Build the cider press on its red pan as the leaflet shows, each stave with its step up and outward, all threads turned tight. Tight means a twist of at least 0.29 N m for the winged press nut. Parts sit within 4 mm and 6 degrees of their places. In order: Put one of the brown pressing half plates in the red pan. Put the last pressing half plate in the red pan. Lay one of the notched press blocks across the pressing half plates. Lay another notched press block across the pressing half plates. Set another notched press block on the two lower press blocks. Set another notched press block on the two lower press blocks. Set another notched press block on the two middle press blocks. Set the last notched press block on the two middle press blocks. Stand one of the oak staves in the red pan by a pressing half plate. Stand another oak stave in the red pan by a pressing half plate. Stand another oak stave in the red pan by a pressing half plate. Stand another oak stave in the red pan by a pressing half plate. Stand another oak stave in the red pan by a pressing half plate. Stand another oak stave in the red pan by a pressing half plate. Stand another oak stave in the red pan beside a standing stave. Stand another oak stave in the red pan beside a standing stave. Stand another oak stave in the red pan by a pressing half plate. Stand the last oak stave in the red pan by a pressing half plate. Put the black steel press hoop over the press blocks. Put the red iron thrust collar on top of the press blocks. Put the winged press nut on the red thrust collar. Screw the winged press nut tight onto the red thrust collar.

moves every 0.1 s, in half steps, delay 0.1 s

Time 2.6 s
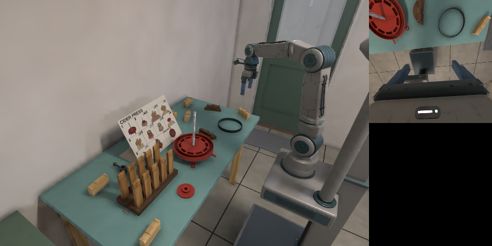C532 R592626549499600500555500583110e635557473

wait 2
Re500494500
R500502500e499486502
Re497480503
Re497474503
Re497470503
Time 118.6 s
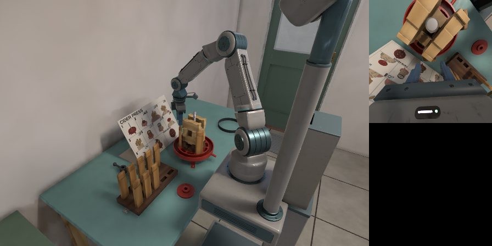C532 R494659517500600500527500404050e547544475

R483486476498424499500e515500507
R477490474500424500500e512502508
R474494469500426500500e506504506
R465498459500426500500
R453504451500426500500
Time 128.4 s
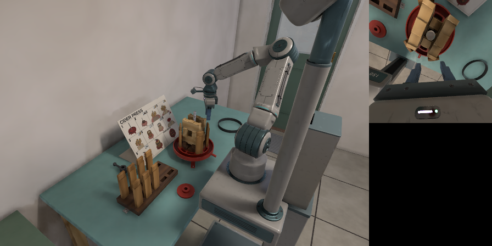C532 R534650517500600501501499600050e601551477

R427496426500532500500e436466482
R421510433500530500500
R414518439499526502500
R413522445497522501500
R409524448498518499500
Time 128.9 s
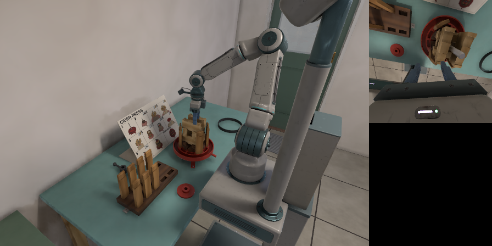C532 R515648499500600501529499596053e584542473

R409524450500516500500e418510526
R406524453499514502500e419516529
R407524456499514502500e416520526
R407524456500512500500e414524521
R405524455500512500500e412528518
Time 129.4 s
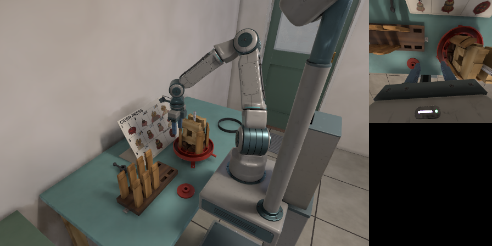C532 R490655486500600500544500590053e561545480

R405524457502510501500e412530514
R406526458501508503500
R412526459499508502500
R419524464500508500500
R441522475
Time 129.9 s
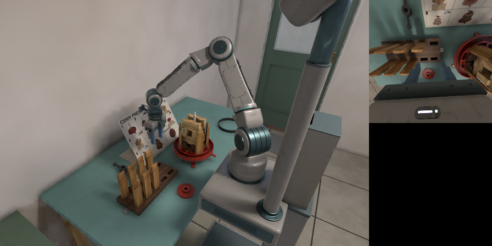C532 R465662474500600500552500586053e537554483

R465522485499502502500
R485524493
R496528499
R499520502502500501500
R500508500
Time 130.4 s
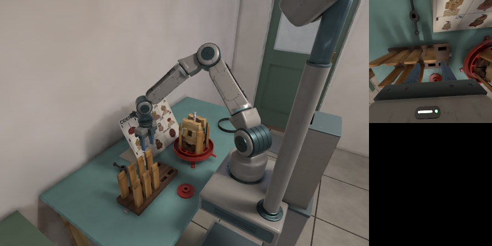C532 R455669470500600500554500584053e526560483

hold
hold
hold
R500512500e497510510
R501526498
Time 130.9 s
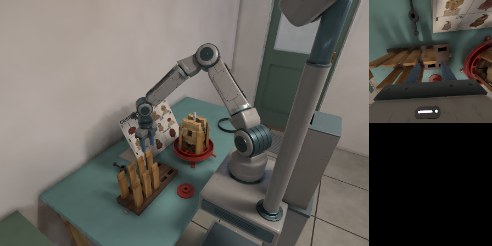C532 R455670470500600500554500584053e526560483

R501540498
R501544498
R501540498
R500528500
R500514500
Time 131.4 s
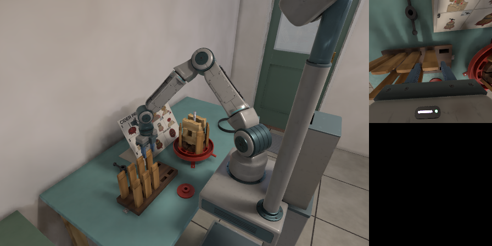C532 R455680470500600500554500584053e522565485

R500506500500500500460
R500502500500500500460
R500500500500500500460
R500500500500500500490
R500496500500500500490
R500482500500500500490
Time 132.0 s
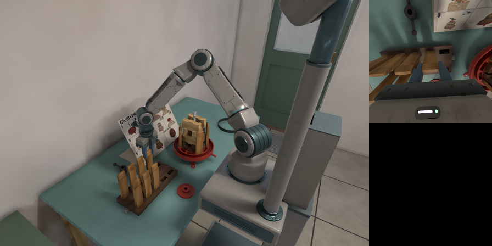C532 R455681470500600500554500584040e521566485

R500464500
R502456501
R503456505500498500500e525484502
R508462515500484500500
R516464530500468500500
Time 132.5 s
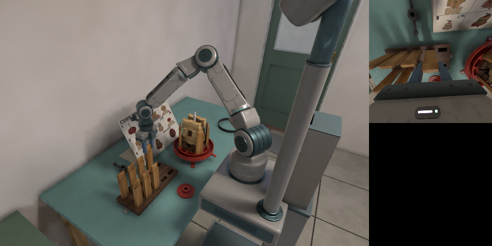C532 R456673470500600500553500585040e525562484

R526464550498450499500
R531462569498436499500
R534464584500430500500e566512542
R534466591500428500500e568520545
R533472594500426500500e564524543
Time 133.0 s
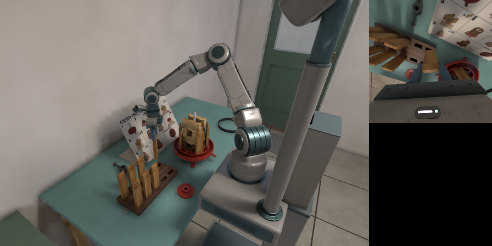C532 R463662488500600500501500600040e539562492

R534476597500424500500e559528540
R536480598500424500500e556532537
R537482600500426500500e552534533
R537486600500426500500e549538532
R541490597502424501500e545540531
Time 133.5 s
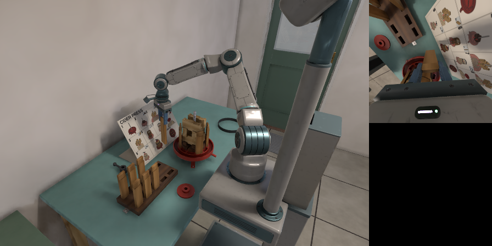C532 R473656514500600499437500578040e555570502

R546494594502424501500e546538527
R549496589500426500500e543538522
R556500581500426500500e546536519
R564506571500424500500e551534516
R576510551502426501500e564526510
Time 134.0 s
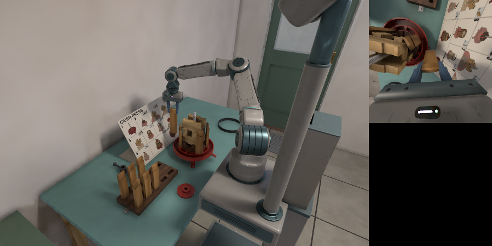C532 R485655536500600500403500526040e567580509

R583514529502430501500e575520503
R579516502500442500500
R568516484500458500500
R544520480500476500500
R521520486498488499500
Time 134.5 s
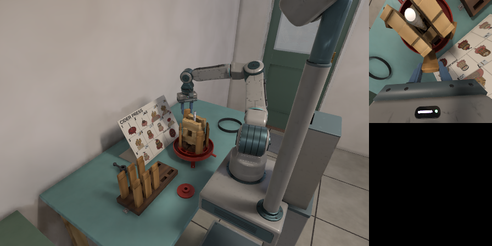C532 R507659541500600501406500467040e586585509

R507524492
R501524496
R501516498
hold
R500500500
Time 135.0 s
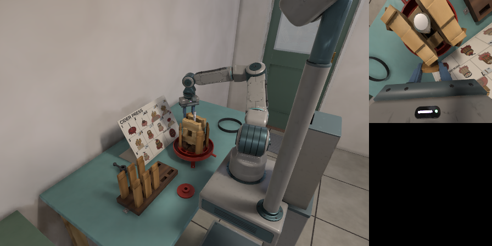C532 R508664540500600500407500464040e589586510

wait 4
R501504496
R502508492502500501500
R502506492
R501502496
R500506500
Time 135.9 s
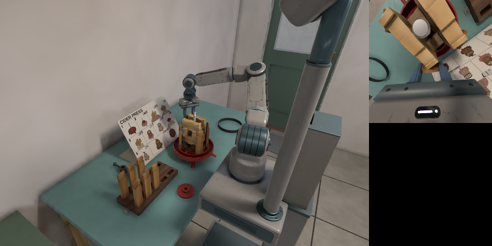C532 R509666539500600501407500464040e589586509

R500512500e503514505
R500518500
R501520498
R501522498
R500522500500498500500
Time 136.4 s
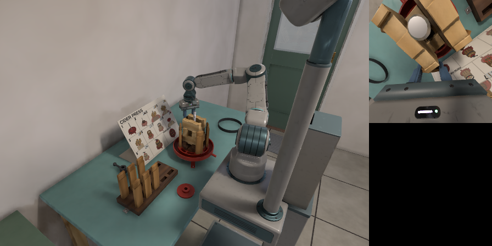C532 R509669539500600500407500464040e589589510

hold
R500504500
hold
hold
R500504500500500500510
hold
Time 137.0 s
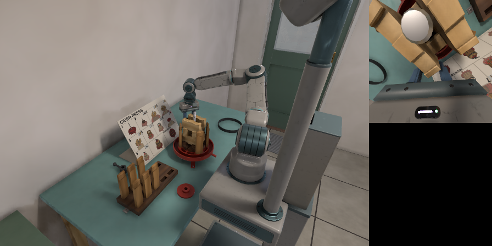C532 R509672539500600501407500463040e589590511

hold
hold
R498488499
R500470500
R500444500
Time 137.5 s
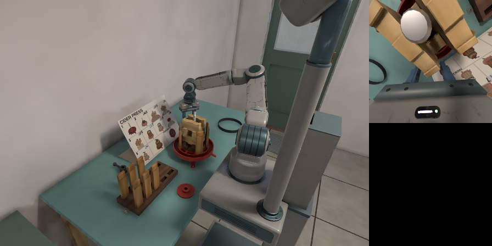C532 R509671539500600500407500463050e589590511

R497416501e503464484
R485406493500504500500e492462485
R466414483498508499500
R450436459498512499500
R442464431500520500500
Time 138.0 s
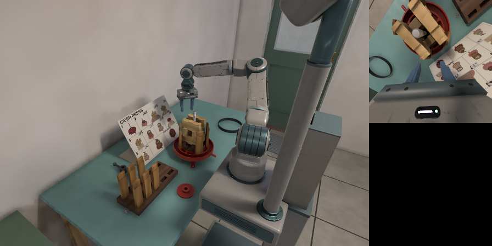C532 R504649536499600500406499467050e587580507

R444484411500526500486e462466488
R447496401500528500500e462470488
R453504397500528500500e460470487
R459510397500528500500e459468485
R462512396498530499500e455470484
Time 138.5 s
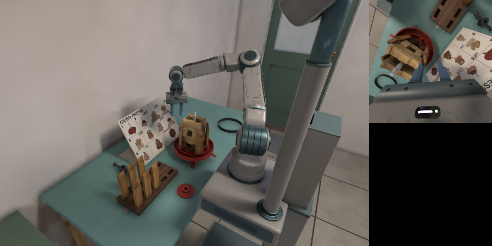C532 R490647511500600501400500491036e577571503

R462514396498530499500e449472482
R462518394500530500500e445474481
R464520394500530500500
R464522396497530501500
R464522396497530501500
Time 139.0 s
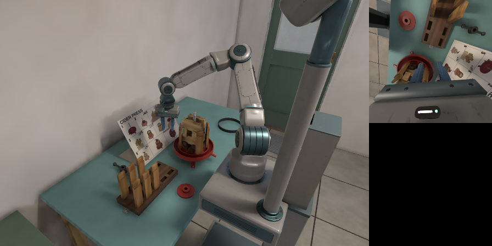C532 R481651485500600501401500516036e562563498

R466526397500530500500e425484472
R463528398500528500500
R464532401500528500500
R465534405500528500500
R470534421499524502500e429506473
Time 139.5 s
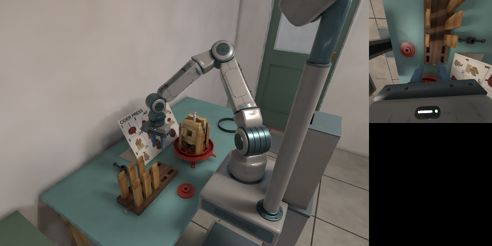C532 R470660455500600501411500545036e541558489

R479530447497516501500
R490530472498510499500
R495532488
R499526497
R501514503
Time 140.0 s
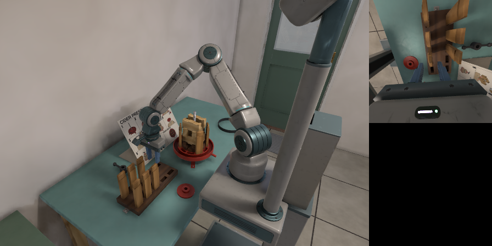C532 R466669445500600500416500554036e527561485

hold
hold
hold
hold
R501512498
R499524497
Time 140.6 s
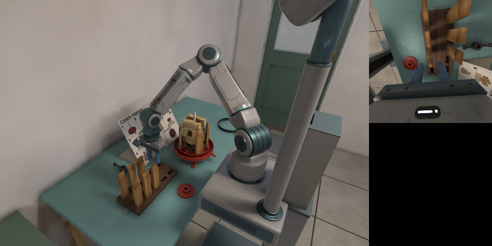C532 R466669445500600500416500554036e526562485

R499536497
R498542499
R501538498
R500528500
R500514500
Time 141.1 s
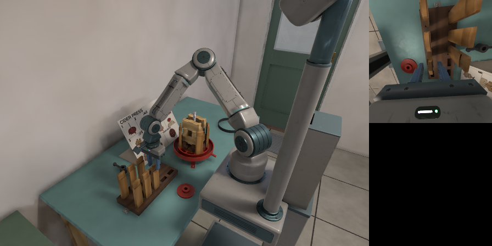C532 R466679445500600500416500554036e521566486

R500506500500500500464
hold
hold
hold
R500496500
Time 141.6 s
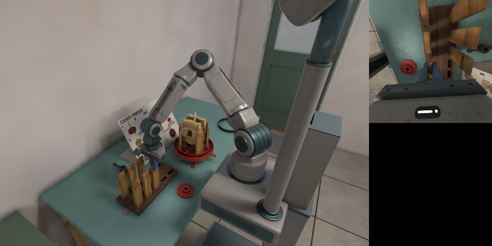C532 R465681445500600500416500554011e520567486

R500482500e513494504
R502466501e522486503
R501458503e524480497
R503456505e526476498
R512466516500506500500e533476502
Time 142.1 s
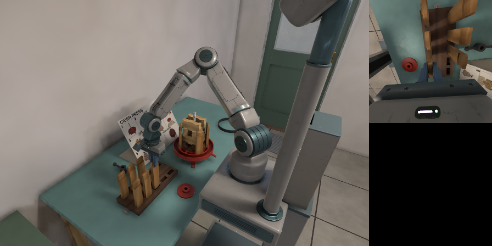C532 R466673445500600500416500554011e524564486

R528476532500514500500e546476506
R546478554500524500500e567470509
R559476571500534500500e584464506
R566474578500544500500e590462501
R567476580500552500500e588464492
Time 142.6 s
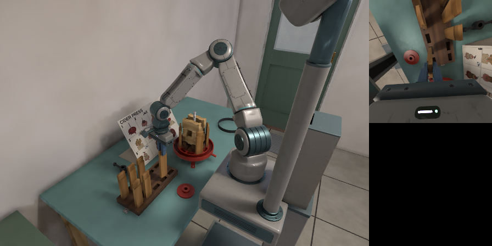C532 R477666458500600500429500571011e539556487

R565480579500560500500e583464482
R566480582500568500500e577466476
R566482582501568498500
R568484583501566498500
R566486582500562500500
